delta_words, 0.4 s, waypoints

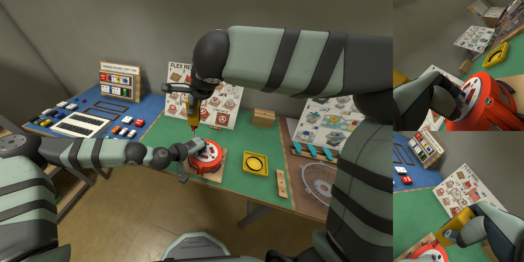R -14 280 371, -16 99 1, 3 0 100, 34, tips 21 19 104, 17 67 105, 3 65 105, -10 62 101. L 33 449 315, 40 86 32, -67 51 -53, 0, tips 18 -37 68, 14 -42 105, 5 -36 62, -9 -34 56. Base. Camera 521, 0 72 69, 100 0 0

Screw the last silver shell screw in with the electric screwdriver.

R right 1 down 12 tipnear 1 tipright 1 close 15t496537484i500476494m500489497r500496499 L down 9 away 2 tipleft 1t500500500i499498500m500500500r500500500 B500500500
